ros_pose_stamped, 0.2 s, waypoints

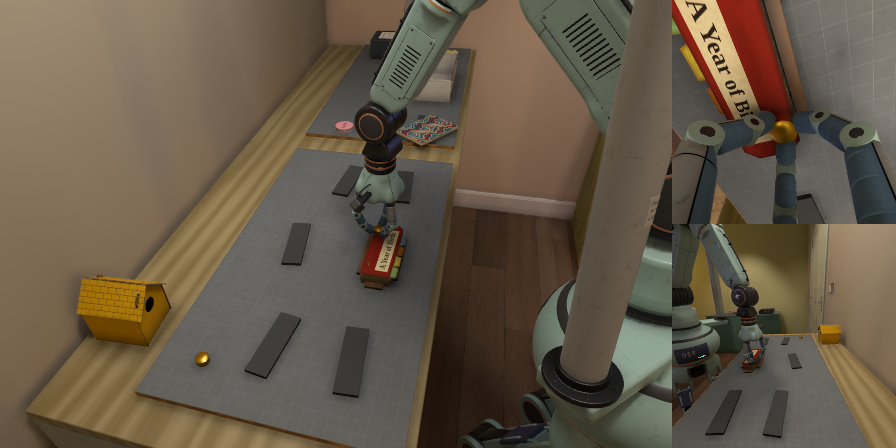R 394 187 53, 0 1 -100, 100 -2 0, 16, tips 0 -17 146, 14 8 146, -12 9 146. Base. Camera -254 610 690, 70 -35 -63, -48 -88 -5
pose: {position: {x: 0.3938, y: 0.1867, z: 0.0533}, orientation: {x: -0.713, y: -0.701, z: -0.002, w: 0.001}}
gripper: {position: 0.0164}
thumb: {thumb_x: 0.0000, thumb_y: -0.0168, thumb_z: 0.1462}
index: {index_x: 0.0141, index_y: 0.0085, index_z: 0.1460}
middle: {middle_x: -0.0122, middle_y: 0.0093, middle_z: 0.1461}
base: {forward: 0.0000, left: 0.0000, turn_left: 0.000}

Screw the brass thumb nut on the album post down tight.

pose: {position: {x: 0.3928, y: 0.1869, z: 0.0524}, orientation: {x: -0.859, y: -0.512, z: -0.002, w: 0.000}}
gripper: {position: 0.0015}
thumb: {thumb_x: 0.0000, thumb_y: -0.0005, thumb_z: 0.1383}
index: {index_x: -0.0043, index_y: -0.0035, index_z: 0.1343}
middle: {middle_x: 0.0040, middle_y: -0.0062, middle_z: 0.1342}
